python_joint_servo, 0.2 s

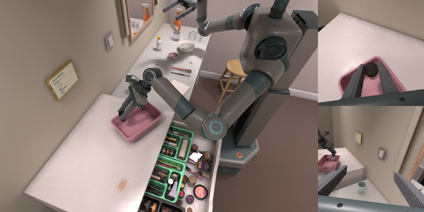R joints 43 38 -2 136 -112 81 15, 590 -196 465, 72 64 -28, 67 -75 0, 128. L joints 54 48 -38 97 -147 92 53, 758 471 237, 57 29 -76, 46 -89 0, 34. Torso joints 711. Camera 493 1017 949, 9 -66 -75, -99 -14 0
right.servo_j([0.749, 0.671, -0.039, 2.368, -1.953, 1.408, 0.255])
right.gripper.move(0.128)
left.servo_j([0.946, 0.836, -0.672, 1.699, -2.558, 1.599, 0.924])
left.gripper.move(0.034)
torso.move(0.711)

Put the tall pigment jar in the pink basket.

left.servo_j([0.896, 0.831, -0.683, 1.703, -2.589, 1.558, 0.950])
left.gripper.move(0.029)
